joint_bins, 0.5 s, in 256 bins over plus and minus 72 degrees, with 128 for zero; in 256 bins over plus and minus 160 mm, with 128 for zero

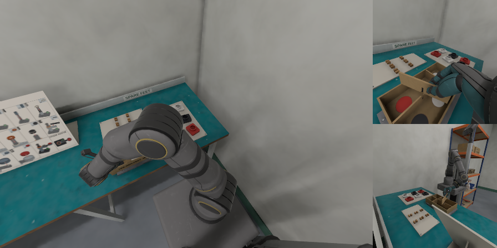R joints -37 27 21 114 111 -66 5, 416 244 897, 55 19 -82, 32 -95 0, 0, tips 13 32 105, 18 44 106, 3 45 106. Torso joints 520. Base. Camera 6 125 1485, 54 -28 -79, -46 -89 0

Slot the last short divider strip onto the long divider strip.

125 137 127 122 130 122 135 0 128 128 128 128 128 128 128 128 128 128 128 128 128
